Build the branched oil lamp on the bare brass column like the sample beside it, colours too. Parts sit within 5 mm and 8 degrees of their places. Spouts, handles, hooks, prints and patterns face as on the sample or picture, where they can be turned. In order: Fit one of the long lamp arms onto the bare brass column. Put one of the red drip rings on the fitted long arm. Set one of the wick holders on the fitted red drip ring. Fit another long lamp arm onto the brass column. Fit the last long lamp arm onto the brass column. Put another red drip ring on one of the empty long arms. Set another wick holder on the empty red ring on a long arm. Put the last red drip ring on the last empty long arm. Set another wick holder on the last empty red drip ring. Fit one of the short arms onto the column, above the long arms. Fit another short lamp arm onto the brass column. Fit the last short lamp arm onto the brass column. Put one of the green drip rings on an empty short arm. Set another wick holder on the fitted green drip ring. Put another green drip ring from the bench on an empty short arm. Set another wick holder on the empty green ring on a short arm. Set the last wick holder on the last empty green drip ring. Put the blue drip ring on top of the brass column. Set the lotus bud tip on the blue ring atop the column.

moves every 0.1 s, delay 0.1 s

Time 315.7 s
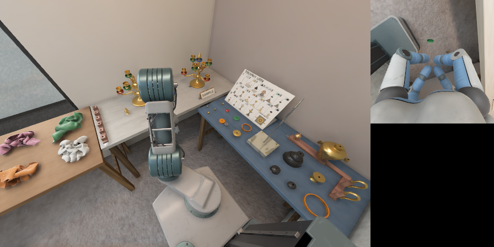C551 R479676377500600501560499580019t500478653i517500651m500516651r485500650e483557327 E467551

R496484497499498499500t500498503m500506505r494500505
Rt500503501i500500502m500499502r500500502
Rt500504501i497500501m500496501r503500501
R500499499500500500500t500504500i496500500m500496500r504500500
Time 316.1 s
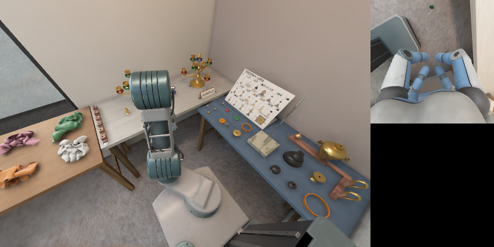C551 R477666375500600500557499582029t500475657i524500657m500523657r477500657e482554319 E467551

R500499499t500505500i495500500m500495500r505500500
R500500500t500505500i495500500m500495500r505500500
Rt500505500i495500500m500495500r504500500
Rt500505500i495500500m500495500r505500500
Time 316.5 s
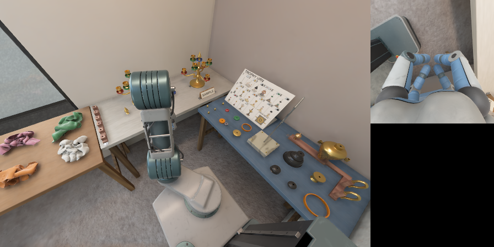C551 R477666374500600500557499582017t500481658i518500657m500517658r482500657e482554319 E467551

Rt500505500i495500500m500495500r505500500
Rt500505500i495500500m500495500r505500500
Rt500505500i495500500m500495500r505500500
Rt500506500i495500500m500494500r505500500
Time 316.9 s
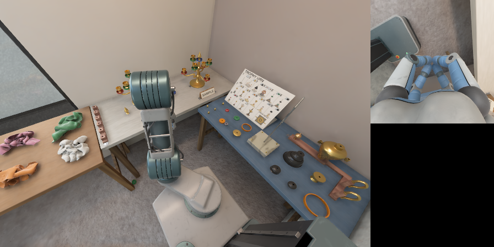C551 R477666374500600500557499582006t500487658i513500658m500512658r487500658e482554319 E467551

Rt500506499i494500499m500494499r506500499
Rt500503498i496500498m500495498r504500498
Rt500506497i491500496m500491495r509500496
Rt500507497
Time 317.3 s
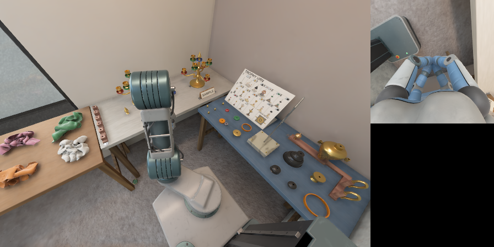C551 R477666374500600500557499582002t500489659i512500659m500511660r488500659e482554319 E467551

hold
Rt500506497m500491496
Rr508500496
R500501500
R500504500i492500496e500504499
R500507500m500492496r507500496e500508499
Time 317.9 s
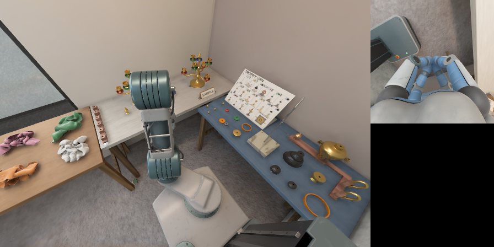C551 R477666375500600500557499582001t500490659i511500659m500510659r489500659e482554319 E467551

R500510500t500505497e500511499
R500513500e500514499
R500517500i493500496e500517499
R500520500e500520500
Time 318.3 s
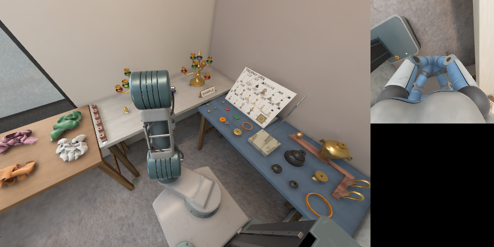C551 R477666375500600501557499582001t500490658i511500659m500510659r488500659e482554319 E467551

R500523500e500521501
R500525500e500522503
R500525500e500522503
R500523500e500522501
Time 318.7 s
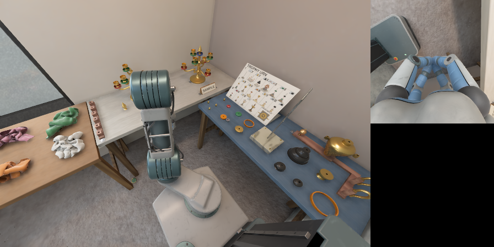C551 R477667374500600500557499582001t500490658i511500659m500510659r488500658e482554320 E467551

R500522500e500522500
R500521500t500504497i493500496m500493495r506500496e500522499
R500521500e500522499
R500521500m500493496e500522499
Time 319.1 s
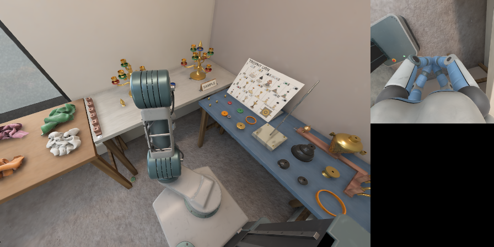C551 R477668375500600500557499582001t500490658i511500659m500510659r488500658e482554320 E467551

R500523500i494500497r506500497e500522500
R500522500e500522500
R500522500t500504498e500521500
R500520500e500521499
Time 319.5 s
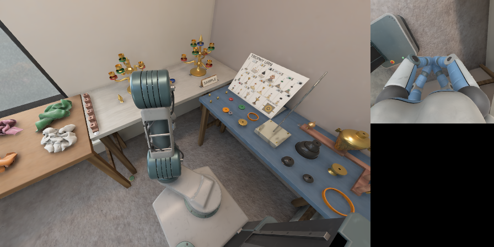C551 R477668374500600500557499582002t500490657i511500658m500510658r488500658e482554320 E467551

R501522500m500493496e500521500
R501521500e500521500
R500520500e500520499
R500519500i495500497m500494497e500520499
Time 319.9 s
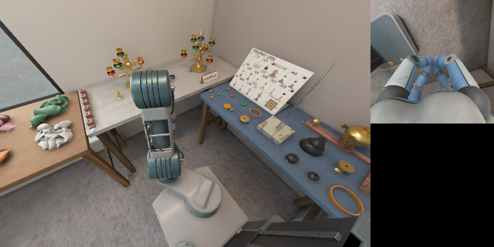C551 R477668374500600500557499582002t500490657i511500658m500510658r488500658e482555320 E467551

R500520500e500520499
R500522500e500521501
R500522500r505500497e500521500
R500521500e500521499
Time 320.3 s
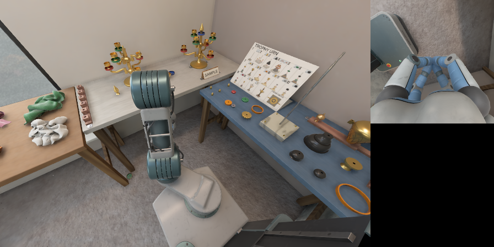C551 R477668375500600501557499582002t500490657i512500658m500510658r488500658e482555320 E467551

R500521500e500521500
R500521500e500521500
R500520500e500521499
R500521500t500503498e500521499
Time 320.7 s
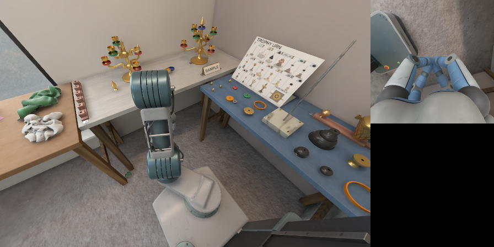C551 R477668374500600500557499582002t500490657i512500658m500510658r488500657e482555320 E467551

R500520500i495500497e500521499
R500521500e500521500
R500521500m500495497e500521500
R500522500e500521500
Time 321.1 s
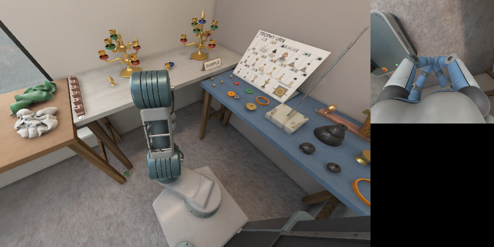C551 R477667375500600500557499582002t500489657i512500658m500510658r488500657e482555320 E467551

R500521500e500521500
R500520500t500501500i499500500m500499500r501500500e500520499
R500520500e500520500
R500520500e500520499
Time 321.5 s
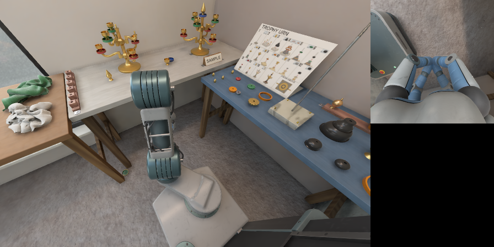C551 R477668374500600500557499582003t500489657i512500658m500511658r488500658e482555320 E467551

R500521500t500503499m500498499r503500499e500521500
R500521500i497500499e500521500
R500520500t500499499i499500499m500500498r501500499e500520500
R500520500t500501498i497500497m500496497r503500497e500520500
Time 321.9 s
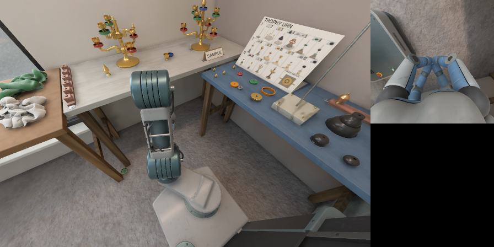C551 R477668374500600500557499582003t500489658i513500658m500511659r487500658e482555320 E467551

R500519500r504500497e500520499
R500518500e501520498
R500515500i497500498m500496498e501519496
R500511500e500515497
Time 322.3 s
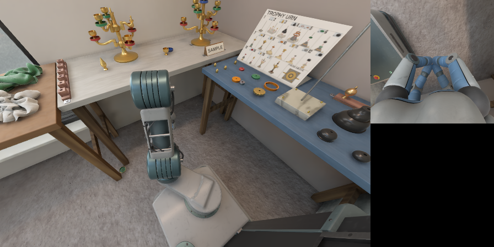C551 R477667374500600500557499582003t500489657i512500657m500511657r488500657e482554320 E467551

R500508501e500509499
Re500504501
hold
R500501499
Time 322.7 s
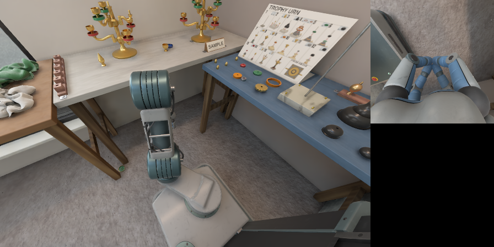C551 R477666375500600500557499582003t500489657i512500657m500511657r488500657e482554319 E467551

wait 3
Ri496500498
hold
R500503501e500503500
R500509501e500509500
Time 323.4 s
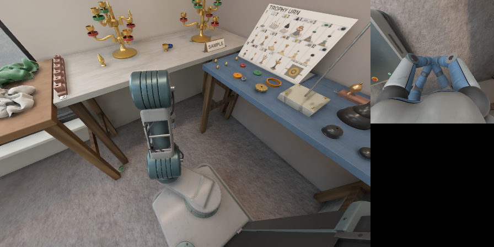C551 R477666374500600500557499582003t500489657i512500657m500511657r488500657e482554319 E467551

R500515500e500515499
R500520500e500519500
R500525500e500521502
R500527500e500522503
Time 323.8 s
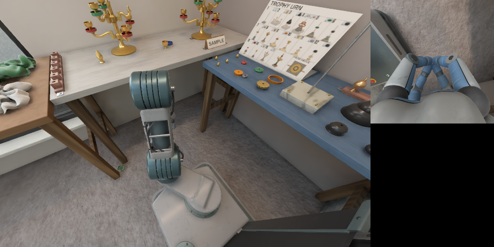C551 R477666375500600500557499582003t500489657i512500657m500511657r488500657e482554320 E467551

R500523500e500522501
R500521500e500521499
R500520500r504500498e500521499
R500521500e500521499
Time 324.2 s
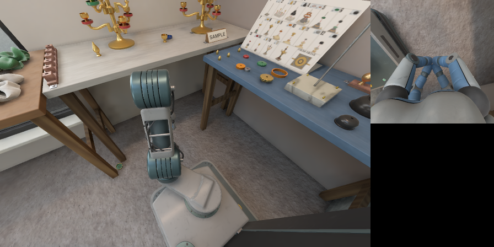C551 R477667375500600501557499582003t500489657i512500657m500511657r488500657e482555320 E467551

R500521500e500521499
R500521500e500521499
R500522500e500521500
R500522500e500521500
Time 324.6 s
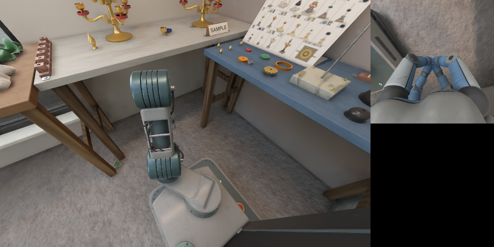C551 R477667375500600501557499582003t500489657i512500657m500511657r488500657e482554320 E467551

R500521500e500521500
R500520500i495500499e500521499
R500521500e500521499
R500520500e500521499
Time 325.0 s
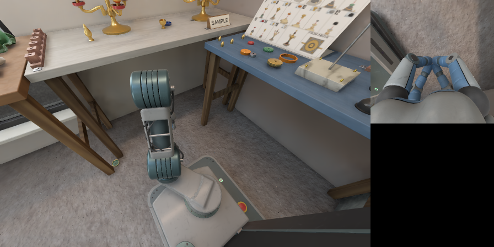C551 R477667375500600500557499582003t500489657i512500657m500511657r488500657e482555320 E467551

R500517500i496500498e501520497
R500511500e501516496
R501505500
hold
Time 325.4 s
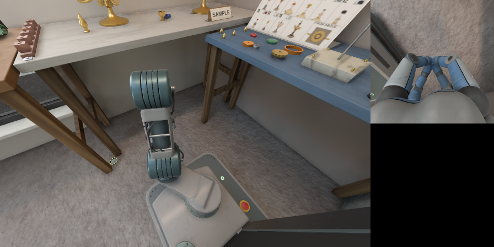C551 R477666374500600500557499582003t500489657i512500657m500511657r488500657e483554319 E467551

R500501500
hold
Rt500502499
hold
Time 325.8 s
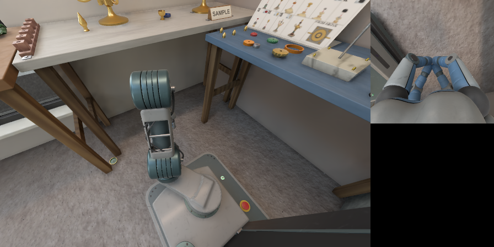C551 R477666375500600500557499582003t500489657i512500657m500511657r488500657e483554319 E467551

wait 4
R494506498500497500500t500501500i498500499m500498499r503500499
R486512495500493500500t500478507i520500506m500521506r481500506
R476520491500487500500t500443508i558500507m500560507r446500508
R470527488500482500500t500428501i576500500m500579500r426500501
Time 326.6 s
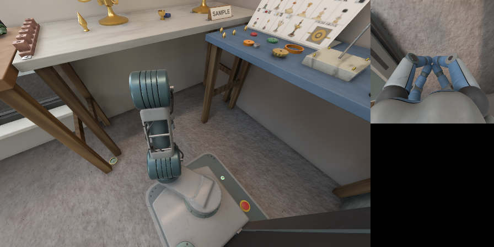C551 R474668374500600500553499585012t500484659i516500659m500515659r485500658e481555320 E467551

R466531487500479500500t500449496i562500494m500563494r437500494
R464531486500476500500t500470492i534500492r464500492
R463531486500473501500i513500495m500512495
R463531486500471501500t500494497
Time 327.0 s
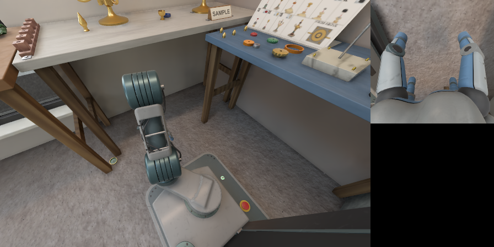C551 R460681368501600500525500597161t500412660i590500660m500592660r411500660e473559325 E467551

R464531487501471500500
R464531487501470500500
R464531487500469501500m500499500
R464531486500469501500t500501500i499500500
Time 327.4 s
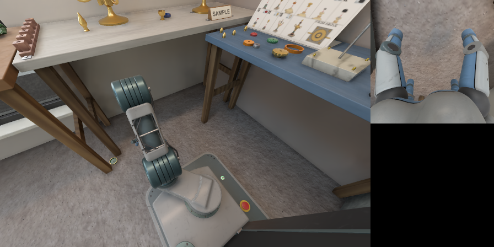C551 R444694363501600501481500598161t500406657i594500657m500595658r407500658e461567331 E467551

R464531486500469500500
R464531486500469500500
R464531486500470501500
R464531487500471501500
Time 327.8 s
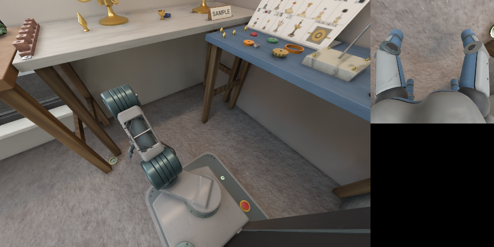C551 R429708357501600500439500579161t500407657i593500658m500593658r406500658e448577333 E467551

R464531487500473500500
R464530486500474500500
R464530486501476501500
R466530488501478501500
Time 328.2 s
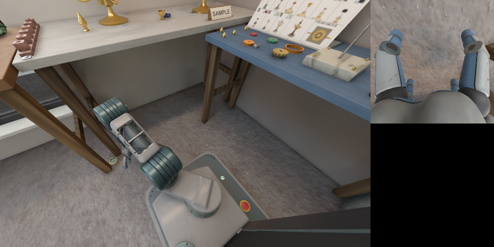C551 R413721351501600500412501547161t500407657i593500658m500593658r406500658e436591331 E467551

R472525490500483501500
R479518492500489501500
R487510495500494501500
R493505497
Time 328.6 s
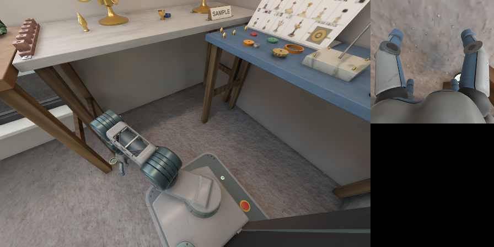C551 R401732347500600500403500523161t500407657i593500658m500593658r406500658e429603328 E467551

hold
hold
hold
hold
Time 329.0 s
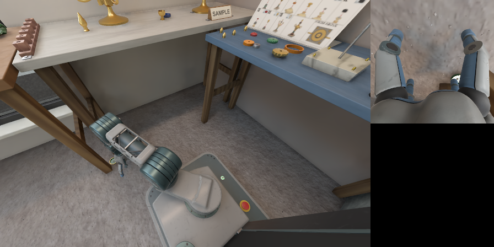C551 R399733346500600500402500521161t500407657i593500658m500593658r406500658e428604327 E467551

hold
R494502502
R488504503
R484506504
R483506505
